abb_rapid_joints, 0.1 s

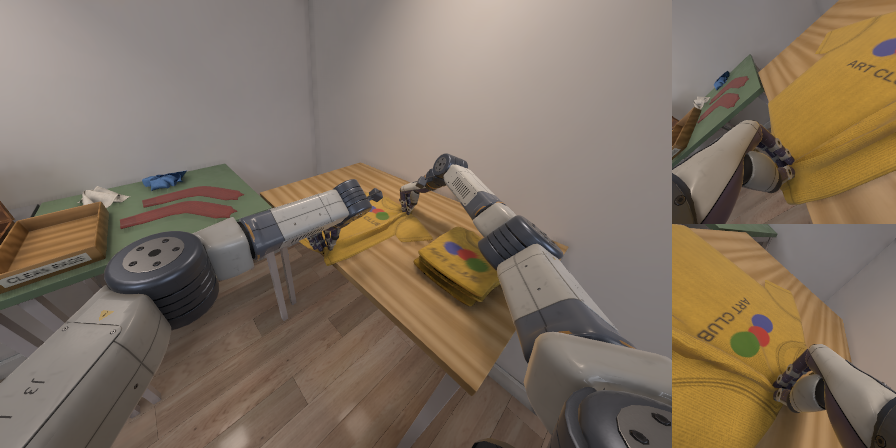R joints 74 47 -48 36 80 -67 -35, 704 -527 16, 0 0 -100, 96 27 0, 0, tips 15 39 125, 22 51 126, 6 52 126, -12 47 122, -28 49 109. L joints 91 -18 -92 55 55 -89 92, 603 -183 36, 0 -1 -100, -95 -30 0, 0, tips 15 -37 125, 22 -52 126, 5 -52 125, -13 -47 122, -28 -49 109. Torso joints 534. Base. Head -21 36. Camera 131 -30 462, 76 -29 -58, -35 -94 0
T_ROB_R: MoveAbsJ [73.9,46.5,-48.3,35.8,79.7,-66.7,-35.4], vmax, fine, tool0;
T_ROB_R: g_MoveTo 0.0;
T_ROB_R: Set_thumb [14.7,38.9,125.4];
T_ROB_R: Set_index [22.2,50.8,125.8];
T_ROB_R: Set_middle [5.7,52.5,125.7];
T_ROB_R: Set_ring [-12.5,47.3,122.0];
T_ROB_R: Set_little [-27.9,49.1,109.5];
T_ROB_L: MoveAbsJ [90.7,-18.2,-92.0,55.0,54.8,-89.0,91.6], vmax, fine, tool0;
T_ROB_L: g_MoveTo 0.1;
T_ROB_L: Set_thumb [14.7,-36.8,124.8];
T_ROB_L: Set_index [21.7,-52.0,126.0];
T_ROB_L: Set_middle [5.5,-52.0,125.5];
T_ROB_L: Set_ring [-12.6,-46.8,121.5];
T_ROB_L: Set_little [-28.0,-48.8,109.3];
Set_torso [533.6];
Set_base [0.0,0.0,0.0];
Set_head [-20.6,35.6];

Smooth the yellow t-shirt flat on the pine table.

T_ROB_R: MoveAbsJ [73.9,46.0,-48.2,34.5,79.8,-66.5,-36.2], vmax, fine, tool0;
T_ROB_R: Set_thumb [20.5,80.4,102.7];
T_ROB_R: Set_index [18.1,27.7,114.6];
T_ROB_R: Set_middle [4.9,41.0,119.0];
T_ROB_R: Set_ring [-12.5,47.2,122.0];
T_ROB_L: MoveAbsJ [90.7,-18.4,-92.1,54.4,54.9,-88.8,91.3], vmax, fine, tool0;
T_ROB_L: Set_thumb [20.2,-76.4,103.8];
T_ROB_L: Set_index [18.5,-29.3,114.8];
T_ROB_L: Set_middle [5.2,-41.5,119.7];
T_ROB_L: Set_ring [-12.5,-47.2,121.1];
T_ROB_L: Set_little [-27.9,-49.5,109.3];
